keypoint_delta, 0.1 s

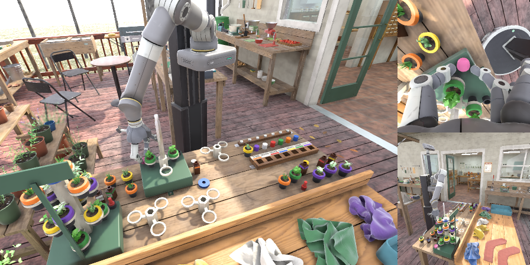R -287 637 768, 0 100 0, 25 0 97, 33, tips 0 -30 175, 30 122 159, 0 26 178, -30 122 159. Base. Camera 1520, -1 55 83, 100 2 0

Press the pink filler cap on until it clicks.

R500493500501500507497500492t500504500i500502498m500495500r500503497 B500500500
